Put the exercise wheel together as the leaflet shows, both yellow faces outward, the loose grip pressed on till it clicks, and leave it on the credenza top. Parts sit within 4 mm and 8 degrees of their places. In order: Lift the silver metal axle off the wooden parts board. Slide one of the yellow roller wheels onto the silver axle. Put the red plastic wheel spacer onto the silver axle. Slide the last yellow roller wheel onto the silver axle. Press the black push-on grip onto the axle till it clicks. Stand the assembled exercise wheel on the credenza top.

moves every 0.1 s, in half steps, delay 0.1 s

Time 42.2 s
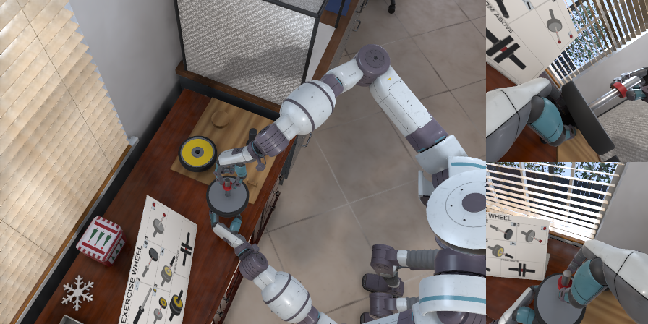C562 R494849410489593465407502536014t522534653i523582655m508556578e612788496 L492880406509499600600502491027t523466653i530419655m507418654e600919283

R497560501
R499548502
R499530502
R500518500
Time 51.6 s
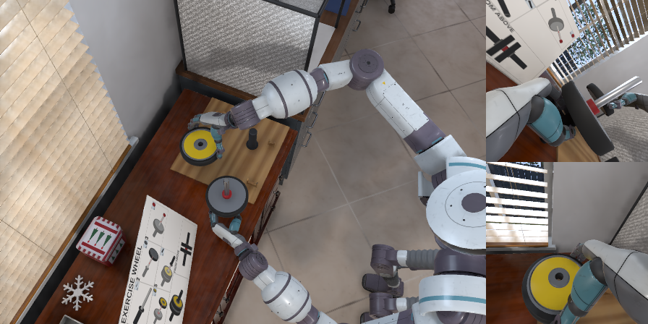C562 R474845452477593470433507574119t522477646i530644643m505637650e611789495 L492880406509498600600500491027t522466653i530419655m507418654e600919284

R534412439492486498500e516472504
R538418432492484498500e516474504
R541430425492484498500e513474500
R545442417492484498500e512476499
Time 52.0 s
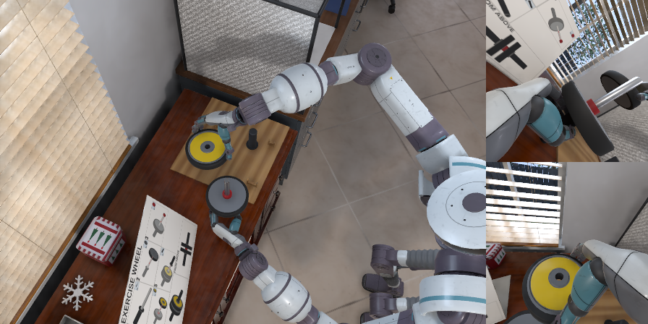C562 R482829438482591463425511566119t521477646i530644643m505638650e614783495 L492880406509499600600500491027t522466653i530419655m507418654e600919284

R547452414490482497500e509484500
R548472412488478496500e507496504
R546490416488478496500e504504505 Lt506462485i499527489
R537504433490482497500e504504505
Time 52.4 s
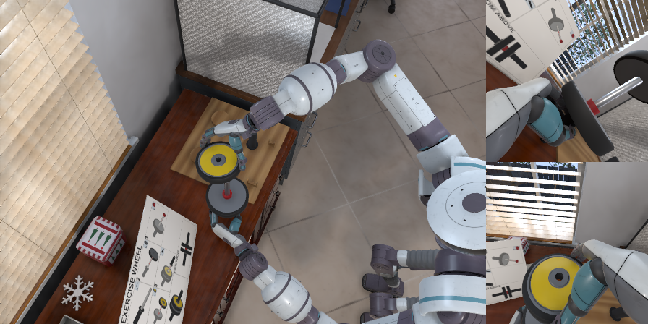C562 R492824422488589456418516555119t521477646i530644643m505638650e616781496 L492880406509499600600500491027t522466653i530419655m507418654e600919284

R524510454492486498500
R511506479
R504504493
hold
